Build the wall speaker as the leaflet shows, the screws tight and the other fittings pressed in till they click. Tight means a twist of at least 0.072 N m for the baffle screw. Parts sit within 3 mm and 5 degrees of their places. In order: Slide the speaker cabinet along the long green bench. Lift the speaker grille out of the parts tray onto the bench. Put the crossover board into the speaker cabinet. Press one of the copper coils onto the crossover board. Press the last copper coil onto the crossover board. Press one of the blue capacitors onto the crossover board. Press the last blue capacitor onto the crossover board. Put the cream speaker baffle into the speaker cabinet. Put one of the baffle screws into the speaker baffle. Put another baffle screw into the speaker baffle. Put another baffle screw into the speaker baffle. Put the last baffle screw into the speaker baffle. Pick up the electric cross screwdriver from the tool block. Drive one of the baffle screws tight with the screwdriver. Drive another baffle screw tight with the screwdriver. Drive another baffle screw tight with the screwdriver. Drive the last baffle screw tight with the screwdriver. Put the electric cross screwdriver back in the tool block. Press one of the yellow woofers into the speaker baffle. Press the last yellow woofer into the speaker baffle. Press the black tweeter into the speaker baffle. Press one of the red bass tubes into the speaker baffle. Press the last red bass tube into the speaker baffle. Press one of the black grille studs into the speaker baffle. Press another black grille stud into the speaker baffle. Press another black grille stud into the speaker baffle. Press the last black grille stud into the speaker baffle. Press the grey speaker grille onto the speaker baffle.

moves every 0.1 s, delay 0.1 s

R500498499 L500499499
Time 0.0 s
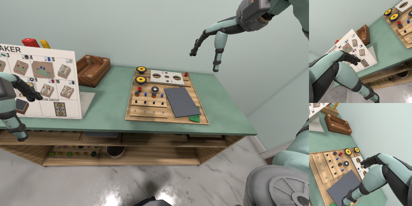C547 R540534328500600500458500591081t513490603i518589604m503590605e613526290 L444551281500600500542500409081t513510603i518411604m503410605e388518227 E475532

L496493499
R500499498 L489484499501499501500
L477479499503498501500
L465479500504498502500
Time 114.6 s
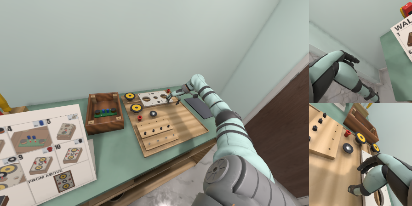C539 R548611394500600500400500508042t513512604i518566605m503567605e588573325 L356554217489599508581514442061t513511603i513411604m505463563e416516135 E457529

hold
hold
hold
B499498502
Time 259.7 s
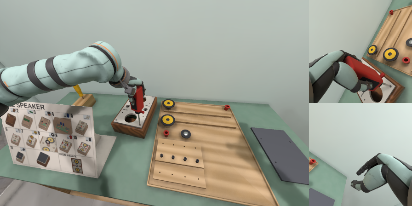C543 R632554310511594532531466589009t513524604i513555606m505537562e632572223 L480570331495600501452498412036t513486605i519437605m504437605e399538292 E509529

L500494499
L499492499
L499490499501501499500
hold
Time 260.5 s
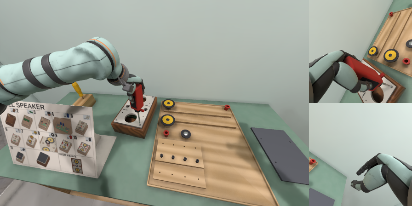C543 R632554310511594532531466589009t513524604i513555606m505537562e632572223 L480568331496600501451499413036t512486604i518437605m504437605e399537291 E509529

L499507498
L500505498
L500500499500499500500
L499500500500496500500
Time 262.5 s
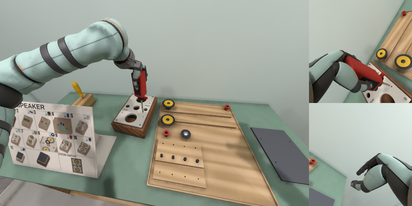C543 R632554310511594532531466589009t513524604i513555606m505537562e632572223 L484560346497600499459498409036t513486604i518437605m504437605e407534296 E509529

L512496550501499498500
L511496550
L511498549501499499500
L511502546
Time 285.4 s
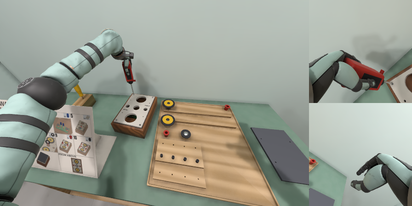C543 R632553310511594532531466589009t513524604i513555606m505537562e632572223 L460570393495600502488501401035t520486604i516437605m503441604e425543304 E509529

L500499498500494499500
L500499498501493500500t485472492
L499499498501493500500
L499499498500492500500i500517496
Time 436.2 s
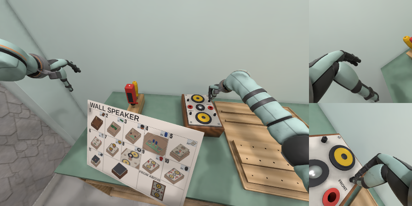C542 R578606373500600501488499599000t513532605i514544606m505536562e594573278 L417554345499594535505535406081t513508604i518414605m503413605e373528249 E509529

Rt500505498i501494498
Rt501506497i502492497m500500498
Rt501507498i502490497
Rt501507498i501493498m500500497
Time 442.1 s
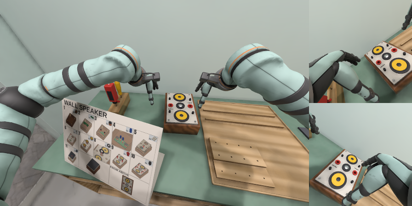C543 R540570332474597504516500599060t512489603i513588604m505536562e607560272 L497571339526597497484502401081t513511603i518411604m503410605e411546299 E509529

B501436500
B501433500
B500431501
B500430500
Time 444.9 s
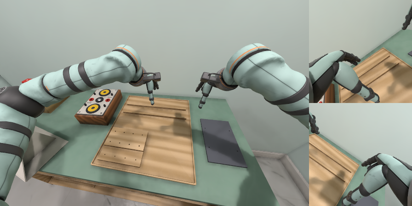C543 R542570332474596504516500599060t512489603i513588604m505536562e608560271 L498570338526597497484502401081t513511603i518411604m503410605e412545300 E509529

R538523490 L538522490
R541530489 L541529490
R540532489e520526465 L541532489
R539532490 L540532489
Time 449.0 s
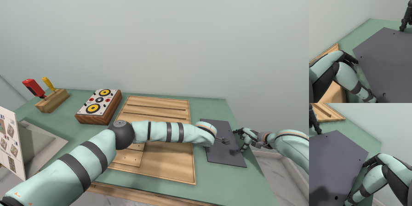C542 R597630319475597505516499599061t509489603i510588604m505536562e624592222 L558630326525597497485501401061t509511603i510411603m505464563e469578296 E509529

Rt508501500i505501500 Lt507500501i505501501
Rt508501501
R496494499t509501501i506502500 L502494498t508499501i505501501e503494501
R496488499 L502488497t509499501i506500501
R496485500t509501501i506503500 L502485497
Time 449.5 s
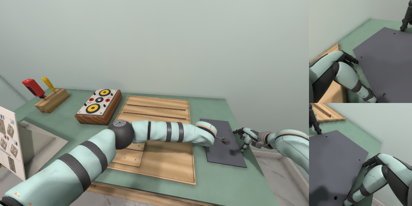C543 R597630319475597505516499599061t510489603i511588604m505536562e624591222 L558630326525597498485502401061t509511603i511411604m505464563e469577297 E509529

R496486500i506502500 L502485497t510499501
R495490499t510501500 L502490497t510499500i506501501
Ri506501500 L502495497i507501501
Rt511500500 Lt511499500
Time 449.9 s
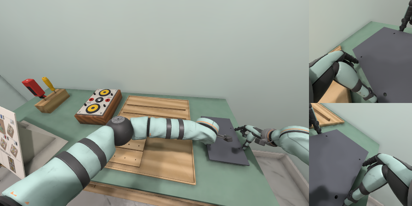C542 R598625319475597505516499599060t510490603i512590603m505536562e625588223 L558625326525597498485502401061t510510603i511411604m505464563e468575298 E509529

Rt511500500 Lt512499500
Rt513500500i507501500 Li507501501
R495493500t512501500e499496503 L503492497e503503494
R495485500501500501500t512501500e500484502 L503484497e503505487
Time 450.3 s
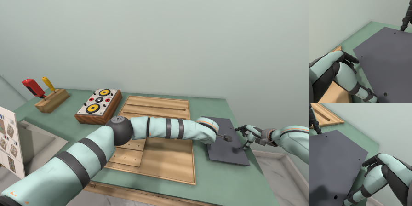C543 R598625319475597505516499599061t511489603i512588604m505536562e626588223 L558625326525597498485502401061t511511602i512412604m505464563e468575298 E509529

R494477499t512502500i507502500e500474502 L503477496e504500482
R494472499t513502500e500470502 L503473495t512498500i507500500e506496480
R494472499t510502500i507503499e499471503 L503473495t511498500e507494480
R494477500t508502500e497476503 L503478496t509497500e507491482
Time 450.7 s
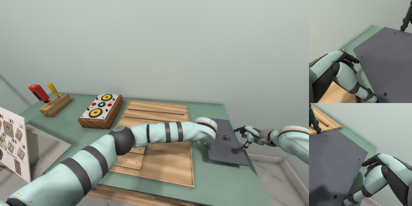C540 R599624324475597505516499599061t512489603i513589604m505536562e627585227 L558624330525597498484502401061t511511603i513411604m505464563e469583297 E509529

R494481501t506502500e496480502 L504481497e507488483
R494482500t504503500e496481502 L503481497t504497500e507487484
R494480500t506502500e496480502 L503480496t505497500e507487484
R494481500t506502500e496481502 L503481496t504497500e508486484
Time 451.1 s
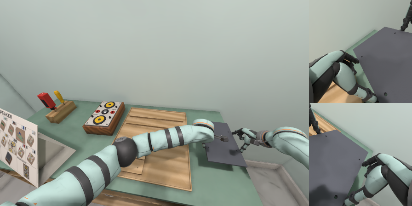C538 R600626329475597505517499599060t511490602i513589604m505536562e627585233 L559626336525597498485502401060t511511602i513412604m505464563e471589296 E509529

R494482499t505502501i507502500e496481502 L503482496500501499500t502497501e508486483
R494482500t506503501e496480502 L503482497t506497501e509487482
R495486500i508501500e495481503 L503486497e510488481
R495493500t506503500e496487503 L503493496t506497501e511493481
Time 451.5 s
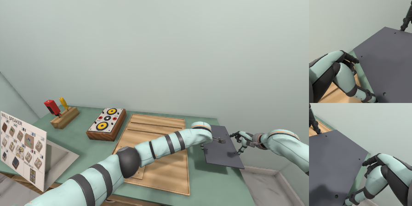C536 R600628335475597505517499598060t510491602i513590603m505536562e627586238 L560628342525597498485502401060t510510602i513411604m505464563e475594294 E509529

Le509500487
Rt505502501i507499501 Lt504497501
Rt507502501i507498501 Lt502497500
Lt506497501
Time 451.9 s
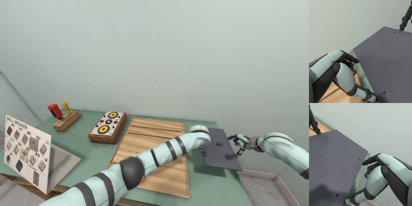C535 R601632337475597505517499598060t510492602i513591603m505536562e627587240 L561632344525597498485502401059t511509602i513411604m505464563e477598291 E509529

Rt503502500i507497501 L503496497499502499500
Rt506502501i506497502 Lt503497501 B500502500
Rt506502500 Lt506498501 B501509500
Rt503502500 Lt506498500 B503520499
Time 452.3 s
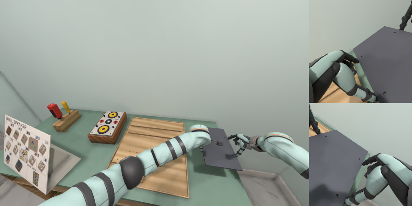C535 R600632337475597505518499598059t510492602i513591603m505536562e625587240 L560632344525597497485501401059t510509602i513411604m505464563e476598291 E509529

Rt506502501i506497502 B504530499
Lt502497500i507501500 B505539499
R490496501500498500500i506496502 Lt506497501i507502501 B506547499
Rt503503500 Li507502500 B506554499
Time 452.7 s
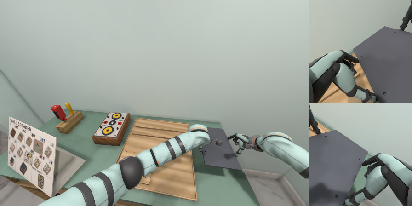C535 R599632337475597505518499598059t510491602i513590603m505536562e625587240 L559632344525597497485501401059t510509602i513411604m505464563e475598291 E509529

Rt506502500 L503497496t505498501i507501500 B507559499
Lt506498501i507500500 B508563499
R494498499500499501500 Li507499500 B508564499
Rt505503501 Lt505497501 B508565498
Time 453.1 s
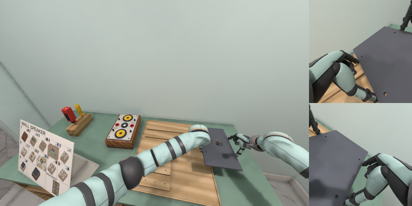C535 R600632337475597505517499599060t510491602i513589604m505536562e626587241 L560632344525597497485501401059t511509602i513412604m505464563e477598291 E509529

Rt503503501 Li507499499 B508564498
Rt507503501 Lt504497501i508498499 B507560499
Rt506503501 L504496496t502497500i507498499 B507555499
Rt507502501 Lt506498501i508497499 B506549499
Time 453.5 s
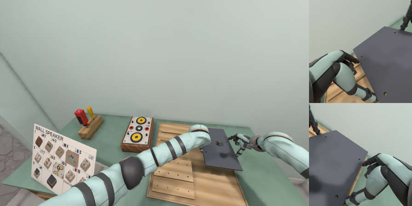C535 R601632337475597505517500598059t510491602i513589604m505536562e628586240 L561632343525597497485501401059t511509602i513411604m505464563e478598290 E509529

Rt505503501i507496502 Lt506498500 B505542499
Rt506502501 Lt503498501i508498499 B504533500
Rt506503501 Lt506498501i507498499 B503523500
Rt503503501 Lt505498500i507498499 B502513500
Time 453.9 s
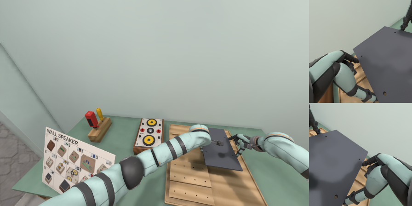C535 R601631337475597505518500598059t511491602i513589604m505536562e628586239 L561632343525597497485501401059t510508602i513410603m505464563e479598290 E509529

Rt506503501 Lt503498500i507497499
Rt506502500 Lt505498500
Rt503503500
Rt506502501 Lt507499501i507498499
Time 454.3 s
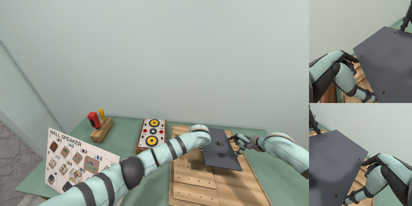C535 R601632337475597505518500598059t511491602i513589604m505536562e627586240 L561632343525597497485501401059t510508602i513409603m505464563e478598291 E509529

Rt506502501 Lt506499501i507498499
Lt503498501i507498499
Rt505503501 Lt505498500i507498499
Rt502503500 Lt507499500i507498499
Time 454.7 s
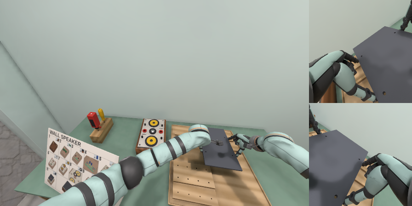C535 R601632337475597505518499598059t511491602i513589604m505536562e627587240 L561632344525597497485501401059t510508602i513409603m505464563e477598291 E509529

Rt505503500 Lt507499500i507498499
Rt504502500 Lt505498501i507498499
Rt503503501 Lt506498500i507498499 E495503
Rt506502501 Lt505498501i507498499 E476517
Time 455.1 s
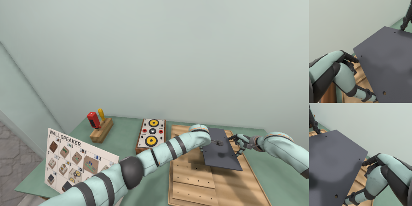C535 R601632337475597505518499598058t510492602i513589604m505536562e626587240 L560632344525597497485501401059t510508602i513409603m505464563e477598291 E509529

Lt505499500i507498499 E446538
Rt505502501 Lt503498500i507498499 E420557
Rt506502500 Lt507499501i507498499 E411563
Rt502502500 Lt507499501i507498499 E425553
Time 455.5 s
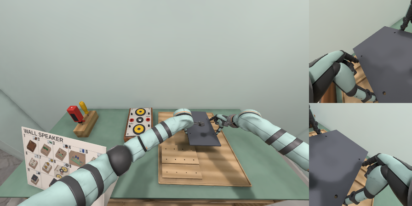C542 R578629354475597500499499600059t511492602i513589604m505536562e622584264 L538629354525597502503501400059t510508602i513409603m505464563e466595286 E498536

Rt506502501 Lt506499501i507498499 E454533
Rt506502501 Lt503498500i507498499
Lt506498500i507498499
Rt502503500 Lt503498500i507498499
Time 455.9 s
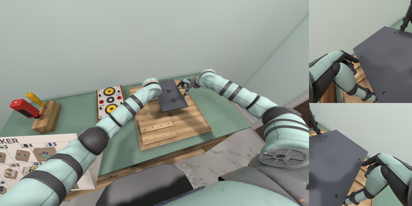C553 R544625372475597494474499597059t511491602i513589604m505536562e609580295 L505625361524597508529501404059t510508602i513409603m505464563e452591277 E483547

Rt506502500 Lt507499501i507498499
Lt506499500i507498499
Rt505502501 Lt507499500i507498499
Lt505499500i507498499
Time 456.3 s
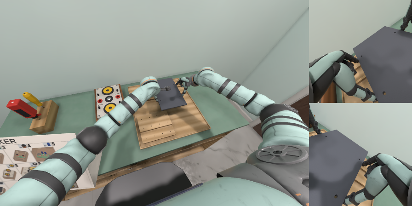C553 R543625372475597494473499596058t511492602i513589604m505536562e608580296 L503625361524597508529501404059t510508602i513409603m505464563e452591277 E483547

Rt502502501 Lt507498501
Rt506502501 Lt506498501
Rt506502500
hold
Rt505502500 Lt505499500
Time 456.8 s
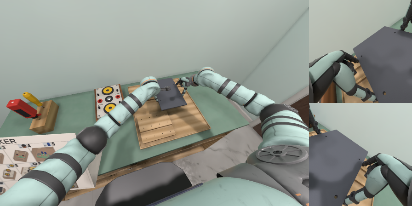C553 R543625372475597494473500596059t511491602i513589604m505536562e608580296 L504625361524597508529501404059t510508602i513409603m505464563e452591277 E483547

Rt504502501 Lt506499500
Rt502503501
Rt506502501 Lt503498500i506498499
Ri508497501 Lt505498501
Rt503502500 Lt507499501
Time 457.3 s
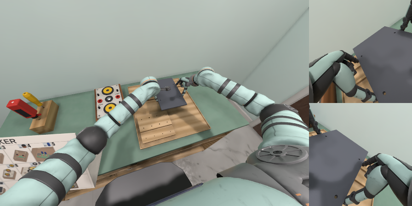C553 R543625372475597494473500596059t511491602i513589604m505536562e608580296 L504625361524597508529501404059t510508602i513409603m505464563e452591277 E483547

Rt506502500
Rt505502500 Lt505498500i507498499
Ri507499501 Lt506498500
Lt503498500i507498499
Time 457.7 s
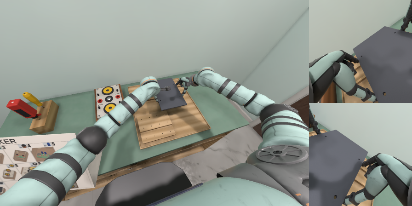C553 R543625372475597494473499596058t511492602i513588604m505536562e608580296 L503625361524597508529501404059t510508602i513410603m505464563e451591277 E483547

Rt504502501 Lt507498501i507498499
Rt502502501 Lt506498501i507498499
Rt506501501 Lt507499501i507498499
Rt506501500i507498501 Lt505499500i507498499
Rt505501500 Lt507499500i507498499
R494496498 L503495499t506499500i507498499
R489490503t502502500 L499489504t503498500i507498499e497490507
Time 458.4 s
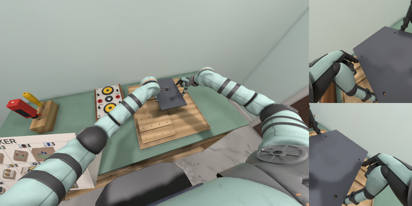C553 R542625372475597494473500596058t511492602i513588604m505536562e608580296 L503625361524597508529501404059t510508602i513409603m505464563e451591277 E483547

R484484507t506502500 L494482509t506498501i507498499e492482512
R481479510i507500500 L490478512t507498501i507498499e489476514
R479476512t506502501 L488475513i507498499e487472515
R479475512t505501501 L488474513t505499500i507498499e490472514
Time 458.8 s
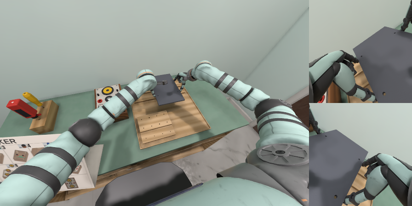C553 R538618377475597493473500596058t511492602i513588604m505536562e605578300 L499618365524597508529501404059t510508602i513409603m505464563e447585281 E483547

R480476511t504502501 L489474513t506499500i507498499e495477510
R481478510t506502501 L491476512t503498500i507498499
R483481508i507501500 L493481509t507498501i507498499
R488488503t504502500 L498488504t506498501i507498499
